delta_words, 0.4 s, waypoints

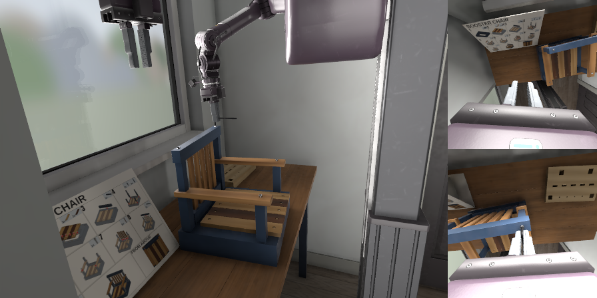R -42 176 1015, 6 100 -3, 42 0 91, 4. L -171 -30 575, 0 100 0, 62 0 79, 20. Base. Camera 546, -2 29 96, 100 7 0

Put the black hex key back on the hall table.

R left 1 down 1 cw 11 close 4 L left 1 tipaway 0 B500500500
